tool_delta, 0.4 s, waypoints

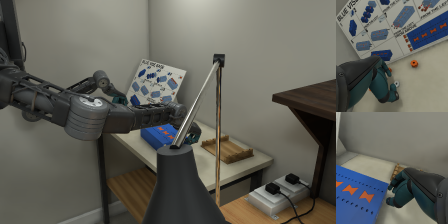R 70 541 1121, -18 93 33, 88 0 47, 20, tips 14 29 125, 24 64 125, 6 64 125, -10 40 66. L -261 566 1560, -1 100 0, -60 -1 -80, 14, tips 18 -26 106, 17 -68 108, 7 -44 74, -10 -40 66. Base. Camera 595, 0 34 94, 100 0 0

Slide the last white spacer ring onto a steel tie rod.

R500501499500500500499t500499500i500500500m500501500r500500499 L499499535500500500499t500500500i500500500m500500499r500500499 B500500500
